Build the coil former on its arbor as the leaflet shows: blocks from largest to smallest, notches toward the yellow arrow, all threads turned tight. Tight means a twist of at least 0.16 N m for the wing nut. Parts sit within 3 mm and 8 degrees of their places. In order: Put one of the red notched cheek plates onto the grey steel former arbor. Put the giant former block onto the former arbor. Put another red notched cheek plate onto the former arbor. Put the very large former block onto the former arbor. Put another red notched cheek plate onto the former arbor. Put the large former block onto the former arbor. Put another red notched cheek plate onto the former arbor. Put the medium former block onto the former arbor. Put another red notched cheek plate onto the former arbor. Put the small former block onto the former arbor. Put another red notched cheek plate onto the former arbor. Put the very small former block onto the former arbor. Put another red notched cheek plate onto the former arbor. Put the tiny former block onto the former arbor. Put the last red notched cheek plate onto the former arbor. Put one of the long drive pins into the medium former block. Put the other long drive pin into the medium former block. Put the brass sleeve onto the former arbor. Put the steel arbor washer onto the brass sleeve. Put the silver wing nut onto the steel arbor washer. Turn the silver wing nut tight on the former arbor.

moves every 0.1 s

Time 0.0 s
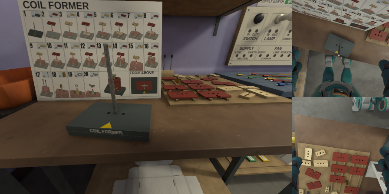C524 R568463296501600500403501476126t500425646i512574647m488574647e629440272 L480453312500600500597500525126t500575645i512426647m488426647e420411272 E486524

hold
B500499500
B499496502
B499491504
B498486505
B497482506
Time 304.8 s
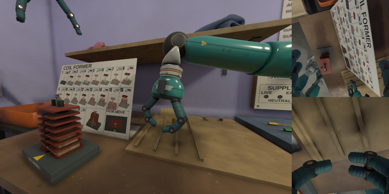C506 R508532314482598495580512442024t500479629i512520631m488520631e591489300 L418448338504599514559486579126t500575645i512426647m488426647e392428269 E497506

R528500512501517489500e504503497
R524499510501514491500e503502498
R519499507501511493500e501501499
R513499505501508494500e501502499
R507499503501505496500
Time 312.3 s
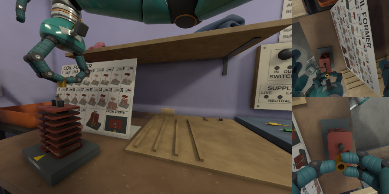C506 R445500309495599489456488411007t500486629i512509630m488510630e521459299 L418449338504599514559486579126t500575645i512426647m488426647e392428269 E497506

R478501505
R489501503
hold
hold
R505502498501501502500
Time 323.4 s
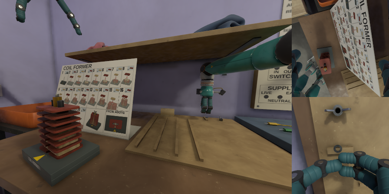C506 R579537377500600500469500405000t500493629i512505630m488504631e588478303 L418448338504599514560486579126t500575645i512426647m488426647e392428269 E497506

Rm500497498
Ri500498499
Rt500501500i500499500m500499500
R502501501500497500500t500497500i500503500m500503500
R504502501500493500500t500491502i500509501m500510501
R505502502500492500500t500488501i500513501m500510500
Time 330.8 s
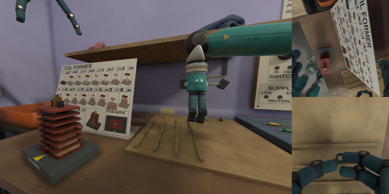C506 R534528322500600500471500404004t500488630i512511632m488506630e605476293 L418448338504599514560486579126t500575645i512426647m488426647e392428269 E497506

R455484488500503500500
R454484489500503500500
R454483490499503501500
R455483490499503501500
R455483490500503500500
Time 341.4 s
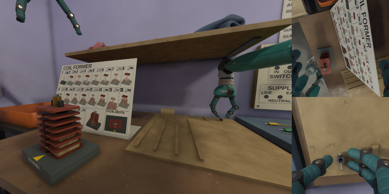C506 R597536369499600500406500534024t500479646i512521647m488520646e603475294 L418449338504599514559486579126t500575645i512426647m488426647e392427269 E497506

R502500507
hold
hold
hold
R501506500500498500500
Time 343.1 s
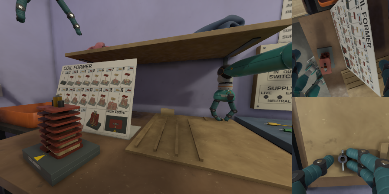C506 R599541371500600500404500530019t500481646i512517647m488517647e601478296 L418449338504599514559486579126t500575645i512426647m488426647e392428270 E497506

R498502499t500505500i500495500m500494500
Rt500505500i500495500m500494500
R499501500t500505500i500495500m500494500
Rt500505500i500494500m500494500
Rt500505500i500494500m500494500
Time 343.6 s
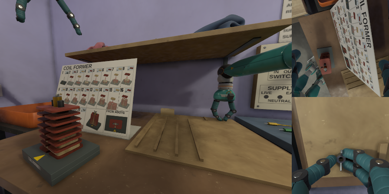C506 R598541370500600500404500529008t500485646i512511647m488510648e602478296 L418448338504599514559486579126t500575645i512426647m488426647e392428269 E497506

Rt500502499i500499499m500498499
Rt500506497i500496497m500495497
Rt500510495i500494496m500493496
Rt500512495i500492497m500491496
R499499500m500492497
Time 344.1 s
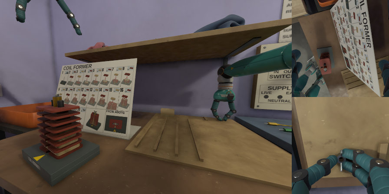C506 R598541370500600500404500529005t500487645i512510646m488509646e601478295 L418448338504599514559486579126t500575645i512426647m488426647e392427269 E497506

R499493499i500492497
R499486496t500510496
R493486483
R487491468
R482496456
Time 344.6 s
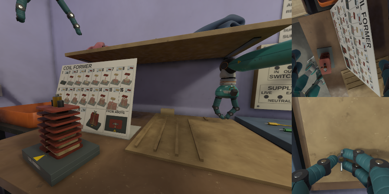C506 R594537361500600501404500529005t500487645i512510647m488509647e610474289 L418448338504599514560486579126t500575645i512426647m488426647e392427269 E497506

R477497451499499500500
R470498452499496500500
R464499456499492500500e514489483
R458499462499486500500
R453498469500481500500
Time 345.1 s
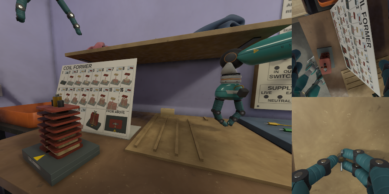C506 R577536339501600500402500517005t500487645i512510647m488509647e620469278 L418448338504599514559486579126t500575645i512426647m488426647e392427269 E497506

R451498473500478501500
R450498474499478501500
R449496476499479500500
R448493478499479500500
R448490479499480501500e476501523
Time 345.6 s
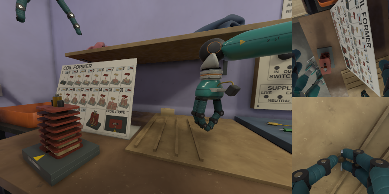C506 R547533324500600500404500474005t500487645i512510647m488509647e613471286 L418448338504599514559486579126t500575645i512426647m488426647e392427269 E497506

R449488480500482501500e471497524
R449486482500484500500
R450484484500486500500
R449481485499487501500
R450479486499487501500
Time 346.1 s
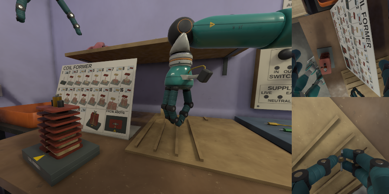C506 R519524315500600500415500448005t500487645i512510647m488509647e595470299 L418449338504599514559486579126t500575645i512426647m488426647e392427269 E497506

R450478487500487500500
R449478487500487500500
R450479487500486501500
R450479486500486501500
R450478487500487500500
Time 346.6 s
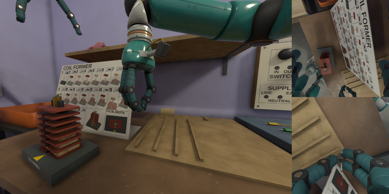C506 R492513308500600500431500428005t500487645i512510647m488509647e569465308 L418449338504599514560486579126t500575645i512426647m488426647e392427269 E497506

R450478487500487500500
R450479487500487501500
R450479487500487501500
R450481490500486501500
R450485494500487501500
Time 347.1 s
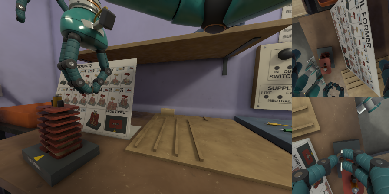C506 R464502303500600500451500413005t500487645i512510647m488509647e541458306 L418449338504599514560486579126t500575645i512426647m488426647e392427269 E497506

R456490499500492501500
R461495502
R464499506
R466501508
R472501508
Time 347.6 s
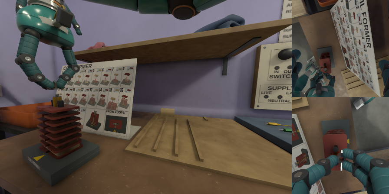C506 R444500305500600500455500411005t500487645i512510647m488509647e519455298 L418449338504599514559486579126t500575645i512426647m488426647e392427269 E497506

R479501506
R489501504
R497501501500500500500t500509496i500490496
hold
hold
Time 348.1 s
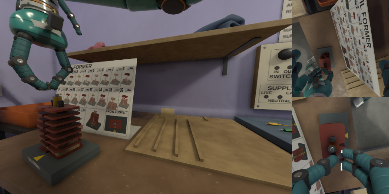C506 R440500306500600500455500411005t500487645i512510646m488509647e513455294 L418449338504599514560486579126t500575645i512426647m488426647e392427269 E497506

R505501503501497500500
R509502506500494500500
R510504507500494501500
R507505505500495500500
R504503503
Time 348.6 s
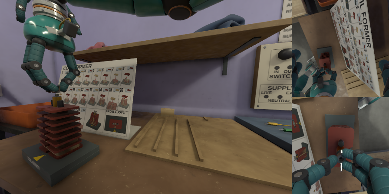C506 R444502309500600500463500407005t500487645i512510646m488509647e516456296 L418449338504599514559486579126t500575645i512426647m488426647e392427269 E497506

hold
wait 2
R500501499
R499503499
R500504500
R500503500
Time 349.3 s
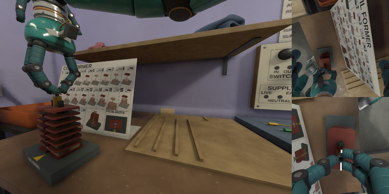C506 R444503309500600500463500407005t500487645i512510646m488508646e517457297 L418449338504599514559486579126t500575645i512426647m488426647e392428269 E497506

hold
hold
R500502500500509500500
R500501501500519500500
R500501501500530499500
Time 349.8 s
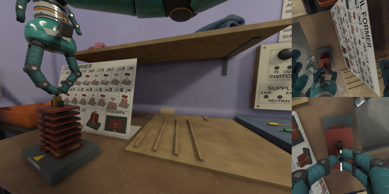C506 R444503309500600500446500416005t500487645i512509646m488508646e517457297 L418449338504599514560486579126t500575645i512426647m488426647e392428269 E497506

R500501501499539499500
R500501500499542499500
R500501500500542499500
R500501500500534499500i500493497m500494497
R500500501500525499500
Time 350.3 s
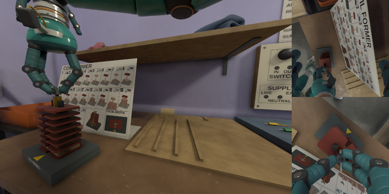C506 R444503308500600500405500469005t500486645i512509646m488508646e517456297 L418449338504599514559486579126t500575645i512426647m488426647e392428269 E497506

R500499501500514500500
R500498501
R500497501
R500496501
hold
R500496500
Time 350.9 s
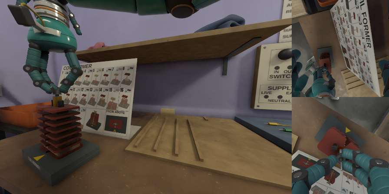C506 R444502308500600500403500477005t500487645i512509646m488509646e518455297 L418448338504599514559486579126t500575645i512426647m488426647e392427269 E497506

hold
hold
R499499501
Rt500505498i500494497m500494498
R500502500t500497502i500499500m500499500
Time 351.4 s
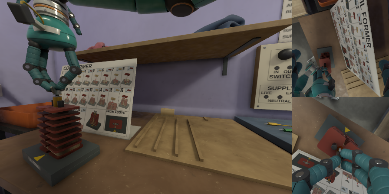C506 R444501309500600500403500477000t500492643i512508646m488508646e517455297 L418449338504599514560486579126t500575645i512426647m488426647e392428269 E497506

Rt500494502i500502500m500502500
Rt500493502i500503500m500503500
Rt500492502i500505500m500504500
Rt500491502i500505500m500505500
Rt500481502i500514500m500514500
Rt500479501i500515501m500516500
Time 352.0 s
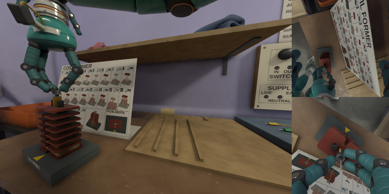C506 R444502309500600500403500477017t500481645i512516646m488515646e517455297 L418449338504599514559486579126t500575645i512426647m488426647e392428269 E497506

Rt500489501
Rt500497500
R500500499t500502500i500503500
R497500493500497500500
R494499487500494500500
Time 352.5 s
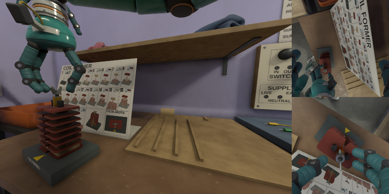C506 R444502308500600500403500475040t500470645i512528647m488528646e517455296 L418449338504599514559486579126t500575645i512426647m488426647e392428269 E497506

R491499482500490500500
R489500481500488500500
R485501486500487500500
R482500493500486500500
R482500501500486501500
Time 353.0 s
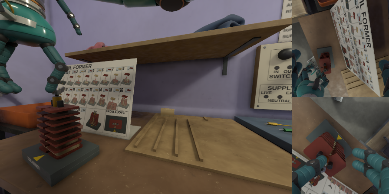C506 R437502300500600500411500455043t500468646i512528647m488528646e510455292 L418448338504599514560486579126t500575645i512426647m488426647e392427269 E497506

R485501509500486501500t500503500
R493501516500486501500t500504499
R501501519500486501500
R511501517501486500500t500501500
R518501512501487500500
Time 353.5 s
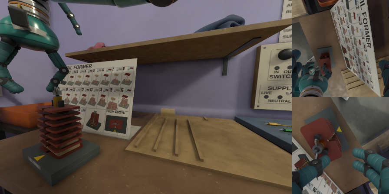C506 R435502307500600500426500433036t500475644i512528647m488528646e507455290 L418449338504599514559486579126t500575645i512426647m488426647e392428269 E497506

R523500504500487500500t500497501
R524500496500486500500t500496501
R520500487500486500500t500495501
R514500480500487500500
R505500477500487500500
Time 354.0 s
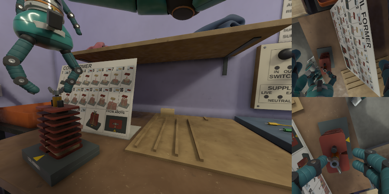C506 R445502303500600501445500416042t500469646i512528647m488528646e519456298 L418449338504599514560486579126t500575645i512426647m488426647e392427269 E497506

R497500478499486500500
R489500484499486500500
R484500490500486500500t500503499
R483500499500487500500t500504499
R483500508500486501500t500505499
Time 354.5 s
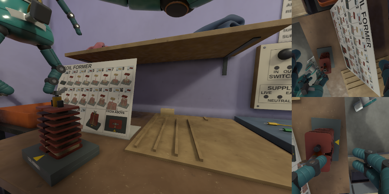C506 R440502296500600500468500405042t500469646i512528647m488528646e514456295 L418448338504599514560486579126t500575645i512426647m488426647e392427269 E497506

R490501516500486501500
R498501521500486501500
R509501521500487501500
R517501517501487501500t500497501
R522501509501486500500t500496501
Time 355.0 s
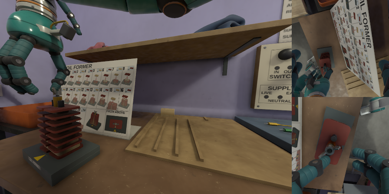C506 R441502305499600500493500400037t500474645i512528647m488528646e515457295 L418449338504599514559486579126t500575645i512426647m488426647e392428269 E497506

R524500502500486500500t500496501
R522500493500487500500
R518500486500487500500t500498500
R509499481500486500500
R501500480500486500500t500502500
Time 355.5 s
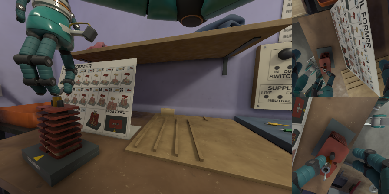C506 R451502301500600500520500402044t500467646i512528647m488528646e524457301 L418449338504599514560486579126t500575645i512426647m488426647e392427269 E497506

R492500483500487500500t500504500
R486500489499487500500t500505499
R481500497499486501500t500505499
R481500506500485501500
R487501514500486501500t500501500
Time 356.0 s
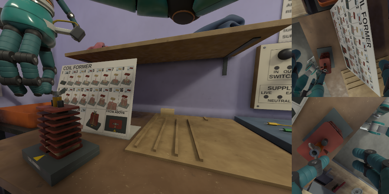C506 R444502298500600500544500410037t500473645i512528647m488528646e518458298 L418448338504599514559486579126t500575645i512426647m488426647e392428269 E497506

R494501521500486500500
R504501524500486500500t500497501
R512501521500487501500t500496501
R519501515501487501500t500495501
R523500508501487500500
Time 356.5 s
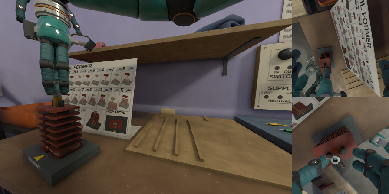C506 R447503307500600500566500425040t500471646i512528647m488528646e521458299 L418449338504599514559486579126t500575645i512426647m488426647e392428269 E497506

R523500499500487500500t500498500
R519500491500486500500
R512499485500486500500t500502499
R504499482500487500500t500504499e504496501
R494500483500487500500t500505499e495490497
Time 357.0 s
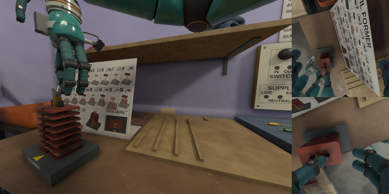C506 R455503304500600500581500441045t500466646i512528647m488528646e529459303 L418449338504599514560486579126t500575645i512426647m488426647e392427269 E497506

R486500488500486500500t500506499
R481500495499486500500t500504500
R480501504499486500500
R484502513500486501500
R489501520501486501500t500496501
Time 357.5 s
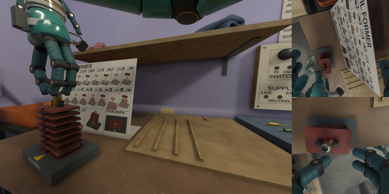C506 R448503301500600499593499464035t500476645i512528647m488528646e521457299 L418448338504599514559486579126t500575645i512426647m488426647e392428269 E497506

R498501524501486501500t500495501
R505501523500487500500t500495501
R510500518500490500500t500496501
R510500511501493500500
R507500505
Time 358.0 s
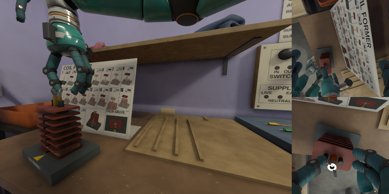C506 R449503312500600500599500488043t500468646i512528647m488528646e522458299 L418448338504599514560486579126t500575645i512426647m488426647e392427269 E497506

R503500501500499500500
Rt500503499
hold
R499500499t500502499i500496500m500496500
R497501497500497500500i500495500
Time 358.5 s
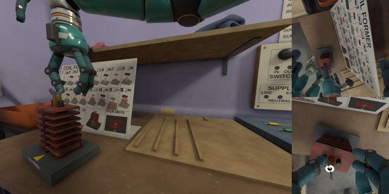C506 R450503312500600500599500489042t500468646i512527647m488527646e522458300 L418448338504599514559486579126t500575645i512426647m488426647e392427269 E497506

R494501495500494501500i500495500m500496500
R490501493500492501500i500495500m500496500
R488502492500491500500i500496500m500496500
R489502493500492500500t500506499i500497499
R492501495500493500500t500503500i500497500
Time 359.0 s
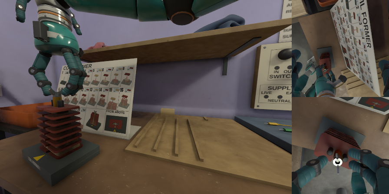C506 R445504309500600500600500502033t500471645i512520646m488521646e518458298 L418448338504599514559486579126t500575645i512426647m488426647e392427269 E497506

R496501497t500504500i500495500m500496500
Rt500504500
R500500500t500504500i500495500m500496500
Rt500504500i500495500m500496500
Rt500504500i500495500m500496500
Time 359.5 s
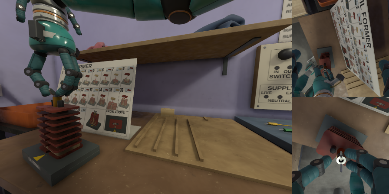C506 R444504308500600500600500506021t500477645i512514647m488516646e517458297 L418448338504599514560486579126t500575645i512426647m488426647e392427269 E497506

Rt500504500i500495500m500496500
Rt500504500i500495500m500496500
Rt500504500i500495500m500496500
Rt500504500i500500499m500496500
Rt500504500i500501499m500496500
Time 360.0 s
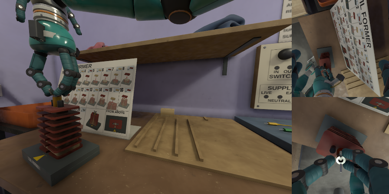C506 R444504308500600500600500506011t500483645i512510647m488511647e517458297 L418448338504599514560486579126t500575645i512426647m488426647e392427269 E497506

Rt500504500m500501500
Rt500504500m500501500
Rt500503499i500497499m500495498
Rt500510495i500490496m500488495
Rt500514493i500487495m500485494
R500500500500501500500m500488495
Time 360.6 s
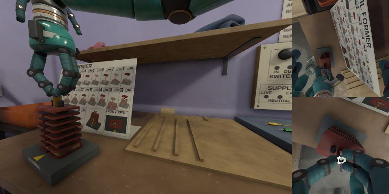C506 R444504308500600500600500506005t500487645i512509646m488509646e517458297 L418448338504599514559486579126t500575645i512426647m488426647e392427269 E497506

R500500500500509500500
R500500501500520500500
R499500501500532499500i500490496
R499500501500542499500m500488495
R500500501500546499500t500514494m500487495
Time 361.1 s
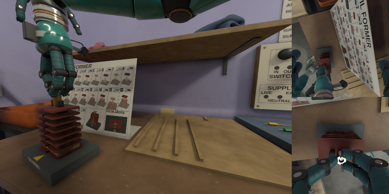C506 R444504309500600500592500462005t500487644i512508646m488510646e517458297 L418448338504599514559486579126t500575645i512426647m488426647e392427269 E497506

R500500501500547499500t500516493i500488495m500485494
R500500501499547499500t500518491i500486494m500483493
R500500501499547499500t500512495i500490496m500487495
R500500501500546499500t500514493i500489495m500485494
R500500501500547499500t500516492i500487494m500484493
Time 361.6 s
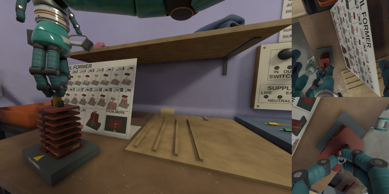C506 R444504309500600500522500402004t500488644i512508646m488510646e517456297 L418448338504599514560486579126t500575645i512426647m488426647e392427269 E497506

R501500501500547499500t500519491i500486493m500482492
R501500501500545499500
R500500501500537499500i500485493m500481492
R500500501500528499500m500480491
R500500501500520499500
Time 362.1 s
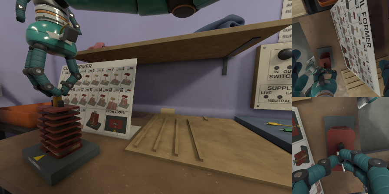C506 R444504309500600500459500409003t500488644i512506645m488511647e518455297 L418448338504599514560486579126t500575645i512426647m488426647e392428269 E497506

R500500501500517499500t500519490i500489494m500479490
R500500502500520499500
R500500502500525500500
R500500501500528500500i500491495m500477489
R500500502500527499500
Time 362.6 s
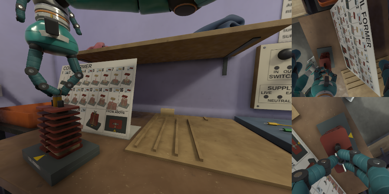C506 R445504308499600500423499436003t500488644i512503644m488513647e519454297 L418448338504599514560486579126t500575645i512426647m488426647e392428269 E497506

R500501502500522499500i500494497
R500501502500517499500
R500501503500510499500i500496499m500477489
Ri500498500m500474488
Ri500499500m500472486
hold
Rt500514493m500478491
Rt500505498i500499500m500492498
Rt500499500i500501500m500501500
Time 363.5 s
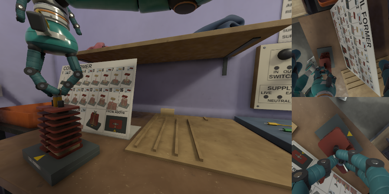C506 R445504308500600499412500452003t500487644i512501643m488515648e518453297 L418448338504599514559486579126t500575645i512426647m488426647e392428270 E497506

Rt500498500i500502500m500502500
Rt500497500i500504500m500503500
Rt500496499i500505500m500503499
Rt500488500i500521502m500510498
Rt500491501i500526504
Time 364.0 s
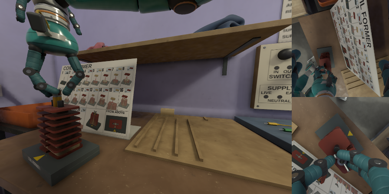C506 R445504308500600499412500453015t500481644i512504642m488521648e518453297 L418448338504599514560486579126t500575645i512426647m488426647e392428269 E497506

Ri500528505m500506499
R499500500t500498501i500515503m500501500
R500498499i500502501m500499500
R500493499t500499500i500497500m500498500
R500487500i500496500
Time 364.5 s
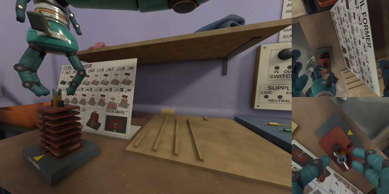C506 R445503309500600500412500453035t500474646i512528647m488526647e518453296 L418448338504599514559486579126t500575645i512426647m488426647e392427269 E497506

R500483500
R500484500
R500490500
hold
hold
